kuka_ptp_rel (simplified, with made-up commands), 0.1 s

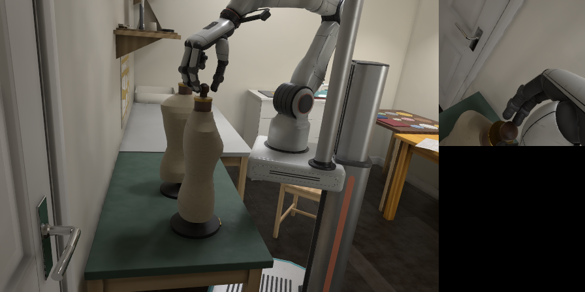R joints -44 -33 128 -15 56 -15, 322 285 470, 0 -1 -100, 72 70 0, 38, tips 22 37 176, 34 96 178, 9 96 178, -14 57 94, -31 56 84. Torso joints 584. Base. Camera 86 1209 608, 18 -93 -32, -97 -22 8

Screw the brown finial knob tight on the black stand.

PTP_REL {A1 2.59, A2 0.67, A3 -0.37, A4 5.60, A5 1.26, A6 -10.25}
GRIP(38.1)
